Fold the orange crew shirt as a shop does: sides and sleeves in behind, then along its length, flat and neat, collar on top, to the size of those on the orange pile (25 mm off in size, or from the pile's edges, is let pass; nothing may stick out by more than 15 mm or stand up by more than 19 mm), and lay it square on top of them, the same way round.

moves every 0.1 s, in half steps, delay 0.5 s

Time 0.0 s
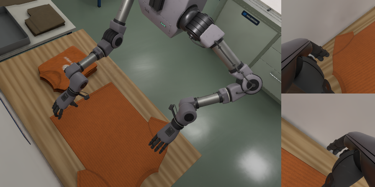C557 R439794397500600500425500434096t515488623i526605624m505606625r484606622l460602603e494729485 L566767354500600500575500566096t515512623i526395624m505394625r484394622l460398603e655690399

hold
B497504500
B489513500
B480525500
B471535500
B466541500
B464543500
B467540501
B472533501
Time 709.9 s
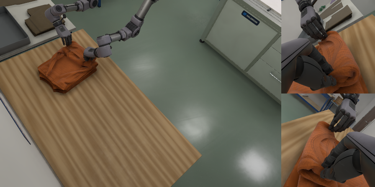C557 R414810544515598486570480432000t515537626i521551626m505551627r489547622l472549610e444772622 L456809513486599509585517450002t514466626i521450625m505449628r489452622l472452609e525774559

hold
R500494502498500502500 L502494500498500502500
R500488504496502504500 L502488502496500504500
R502484504494502504500 L504484502494498508500
R502480504492502504500 L504480502494498508500
R502478504490504506500 L506478500494498508500
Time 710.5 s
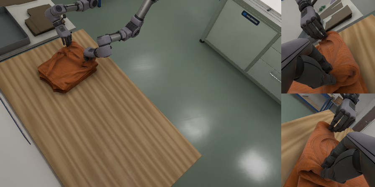C557 R414810544515598486570480432000t515537626i521550626m505551627r489547622l472549610e444772622 L456809513486599509585517450001t515463626i521447626m505447628r489452622l472452609e525774559

R500478504490504506500 L504478502494498510500
R502478506492504506500 L504478502494498510500
R502478504492504504500 L504480502494498508500
R502482502492502504500 L504482500494498508500
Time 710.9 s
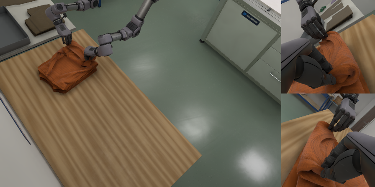C557 R414807545512598482570479432000t515537626i521550626m505551627r489547622l472549610e445773624 L456806513482598506585519450001t515463626i521447626m505447628r489452622l472452609e527775561

R500486502494502504500 L504486500496498506500
R500492502
hold
hold
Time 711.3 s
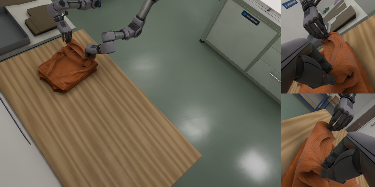C557 R414802545507597475569478431000t515537626i521550626m505551627r489547622l472549610e448776627 L457801513475597501584522450001t515463626i521447626m505447628r489452622l472452609e530777563

L500498500498500500500
hold
L500500500
hold
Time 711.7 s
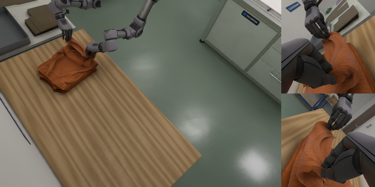C557 R414800546504596472568476431000t515537625i521550626m505551627r489547622l472549610e449776628 L457799513472596498584524450001t515463626i521447626m505447628r489452622l472452609e532777564

R500500500498500500500 L500500500500500502500
R502496504494504504500 L504498504496498506500
R506494510488508508500 L508496508490494510500
R512492514482510510500 L512494514486492514500
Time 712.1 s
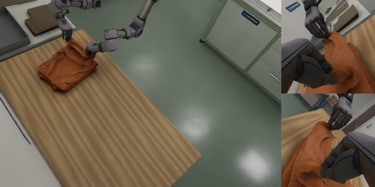C557 R414800546505596472568476431000t515537626i521550626m505551627r489547622l472549610e449776628 L457799513472596497584523450001t515463626i521447626m505447628r489452622l472452609e531777564

R512492516480510510500 L512492516486492518500
R512490516478512512500 L512492516484490520500
R512490516478512512500 L512492514484490518500
R512490514480510510500 L512492514486492516500
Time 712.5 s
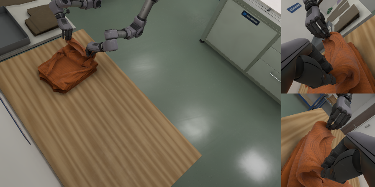C557 R414799546502595469567476430000t515537625i521550626m505551627r489547622l472549610e449777630 L458798513469595495583525451001t515463626i521447626m505447628r489452622l472452609e533778565

R508492510484508508500 L508494510488492514500
R504496506490506504500 L504496504
hold
hold
